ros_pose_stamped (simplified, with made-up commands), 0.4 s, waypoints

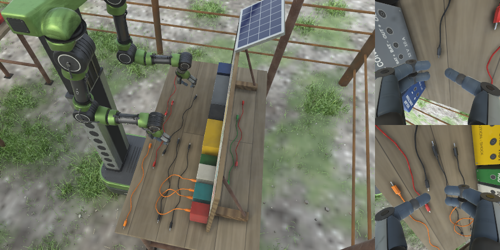R 362 -174 958, 36 3 -93, 91 -25 34, 24, tips 0 -21 129, 12 20 131, -12 20 130. L 426 269 956, 39 3 -92, -90 23 -37, 25, tips 0 22 129, 12 -20 130, -12 -20 130. Base. Camera 636 -888 2248, -11 55 -83, 98 20 0
right_pose: {position: {x: 0.3616, y: -0.1736, z: 0.9577}, orientation: {x: 0.775, y: 0.605, z: 0.153, w: 0.098}}
right_gripper: {position: 0.0244}
right_thumb: {thumb_x: 0.0000, thumb_y: -0.0211, thumb_z: 0.1293}
right_index: {index_x: 0.0115, index_y: 0.0204, index_z: 0.1306}
right_middle: {middle_x: -0.0115, middle_y: 0.0204, middle_z: 0.1303}
left_pose: {position: {x: 0.4257, y: 0.2691, z: 0.9563}, orientation: {x: -0.612, y: 0.766, z: -0.111, w: 0.163}}
left_gripper: {position: 0.0248}
left_thumb: {thumb_x: 0.0000, thumb_y: 0.0216, thumb_z: 0.1295}
left_index: {index_x: 0.0115, index_y: -0.0204, index_z: 0.1304}
left_middle: {middle_x: -0.0115, middle_y: -0.0202, middle_z: 0.1304}
base: {forward: 0.0000, left: 0.0000, turn_left: 0.000}

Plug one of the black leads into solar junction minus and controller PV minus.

right_pose: {position: {x: 0.3620, y: -0.1781, z: 0.9566}, orientation: {x: 0.775, y: 0.605, z: 0.154, w: 0.096}}
right_gripper: {position: 0.0243}
right_thumb: {thumb_x: 0.0000, thumb_y: -0.0209, thumb_z: 0.1292}
right_index: {index_x: 0.0115, index_y: 0.0209, index_z: 0.1307}
right_middle: {middle_x: -0.0115, middle_y: 0.0205, middle_z: 0.1305}
left_pose: {position: {x: 0.4261, y: 0.2646, z: 0.9574}, orientation: {x: -0.612, y: 0.766, z: -0.110, w: 0.164}}
left_gripper: {position: 0.0247}
left_thumb: {thumb_x: 0.0000, thumb_y: 0.0218, thumb_z: 0.1298}
left_index: {index_x: 0.0115, index_y: -0.0211, index_z: 0.1306}
left_middle: {middle_x: -0.0115, middle_y: -0.0203, middle_z: 0.1304}
base: {forward: 0.0000, left: -0.0012, turn_left: -0.001}
